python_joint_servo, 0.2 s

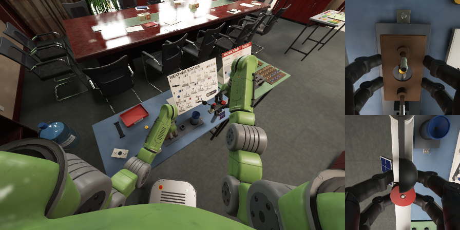R joints 6 12 83 18 120 148 75, 575 -246 273, 0 0 -100, 78 63 0, 16, tips 19 -15 145, 18 17 145, -18 17 145, -18 -16 145. L joints -20 -11 43 75 129 136 8, 451 62 72, 0 0 -100, 78 63 0, 51, tips 18 34 146, 18 -34 146, -18 -33 146, -18 34 146. Torso joints 753. Base. Camera 106 6 808, 56 6 -83, 10 -99 0
right.servo_j([0.098, 0.203, 1.441, 0.322, 2.096, 2.580, 1.314])
right.gripper.move(0.016)
right.move_thumb(0.019, -0.015, 0.145)
right.move_index(0.018, 0.017, 0.145)
right.move_middle(-0.018, 0.017, 0.145)
right.move_ring(-0.018, -0.016, 0.145)
left.servo_j([-0.353, -0.185, 0.747, 1.303, 2.254, 2.366, 0.146])
left.gripper.move(0.051)
left.move_thumb(0.018, 0.034, 0.146)
left.move_index(0.018, -0.034, 0.146)
left.move_middle(-0.018, -0.033, 0.146)
left.move_ring(-0.018, 0.034, 0.146)
torso.move(0.753)
base.move(0.000, 0.000, 0.000)

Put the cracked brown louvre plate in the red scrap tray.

right.servo_j([0.098, 0.203, 1.445, 0.320, 2.094, 2.583, 1.313])
right.gripper.move(0.002)
right.move_thumb(0.019, 0.023, 0.119)
right.move_index(0.017, -0.036, 0.099)
right.move_middle(-0.019, -0.035, 0.103)
right.move_ring(-0.019, 0.035, 0.102)
left.servo_j([-0.352, -0.216, 0.870, 1.281, 2.147, 2.511, 0.039])
left.gripper.move(0.037)
left.move_thumb(0.018, 0.019, 0.142)
left.move_index(0.018, -0.012, 0.140)
left.move_middle(-0.018, -0.012, 0.141)
left.move_ring(-0.018, 0.012, 0.141)
